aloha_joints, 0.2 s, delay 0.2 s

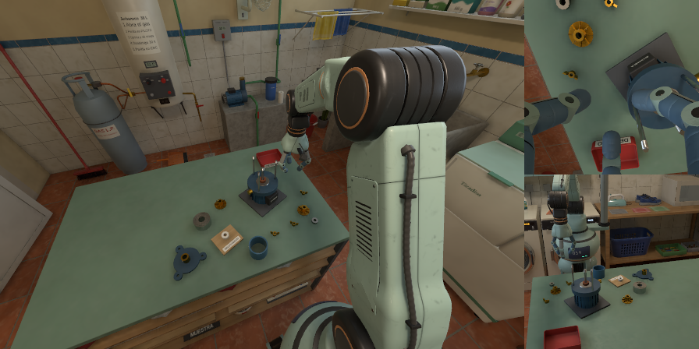R joints 12 26 92 1 58 -62, 513 -113 1071, 0 0 -100, 65 76 -1, 43, tips 0 -30 147, 25 14 146, -25 15 146. Torso joints 320. Base. Camera 44 182 1573, 66 -25 -71, -35 -94 0
[0.217, 0.451, 1.608, 0.012, 1.015, -1.080, 0.30, 0.000, -0.030, 0.147, 0.025, 0.014, 0.146, -0.025, 0.015, 0.146, 0.320, 0.000, 0.000, 0.000]

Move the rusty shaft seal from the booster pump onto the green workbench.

[0.072, 0.588, 1.320, 0.004, 1.164, -0.932, 0.30, 0.000, -0.029, 0.147, 0.026, 0.014, 0.146, -0.026, 0.015, 0.146, 0.319, 0.000, 0.000, 0.000]
